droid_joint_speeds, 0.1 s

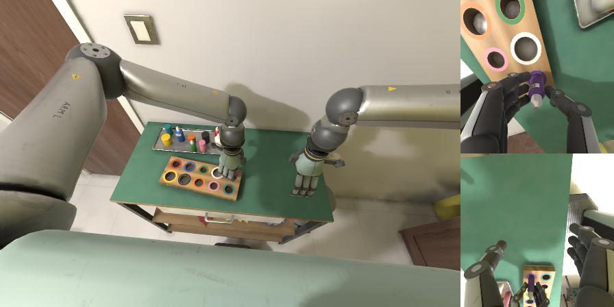R joints 104 45 -116 125 -72 0 -12, 415 -206 941, -1 0 -100, -100 0 1, 105, tips 0 -62 145, 23 60 147, 0 60 147, -23 60 147. L joints 93 13 -114 102 -66 -1 -33, 456 26 876, 0 -1 -100, 86 -51 1, 24, tips 0 21 145, 23 -19 147, 0 -21 147, -23 -18 147. Torso joints 778. Base. Head 5 56. Camera 126 5 1493, 55 5 -83, 9 -100 0

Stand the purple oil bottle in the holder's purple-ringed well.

[0.00, 0.00, 0.00, 0.00, 0.00, 0.00, 0.00, 0.16, 0.000, 0.000, 0.000, 0.000, 0.000, 0.000, 0.000, 0.000, 0.000, 0.000, 0.000, 0.000, -0.01, 0.00, -0.01, 0.00, 0.01, -0.01, 0.00, 0.83, 0.000, 0.000, 0.000, 0.000, 0.000, 0.000, 0.000, 0.000, 0.000, 0.000, 0.000, 0.000, 0.000, 0.000, 0.000, 0.00, 0.00, 0.00]
